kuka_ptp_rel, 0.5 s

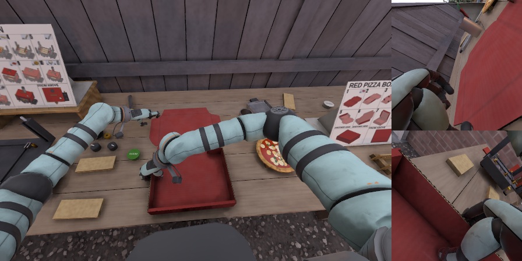R joints 78 25 -87 100 77 -46 21, 360 107 15, 0 0 -100, 4 100 0, 26, tips 13 18 105, 17 57 105, 3 57 105. L joints 51 36 -36 65 116 -55 -60, 622 117 48, 32 -31 -89, -20 90 -39, 31, tips 13 -9 91, 13 -70 91, 5 -37 63. Torso joints 251. Base. Head -8 44. Camera 135 -11 551, 62 -10 -78, -14 -99 2

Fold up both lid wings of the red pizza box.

R: PTP_REL {A1 0.02, A2 -0.05, A3 0.00, A4 -0.10, A5 0.09, A6 0.00, A7 -0.07}
R: GRIP(9.9)
R: SET_thumb({thumb_x 0.0, thumb_y 5.6, thumb_z -0.7})
R: SET_index({index_x 0.0, index_y -7.4, index_z 0.1})
R: SET_middle({middle_x 0.0, middle_y -7.5, middle_z 0.1})
L: PTP_REL {A1 0.02, A2 -0.04, A3 0.04, A4 -0.13, A5 0.07, A6 -0.07, A7 -0.08}
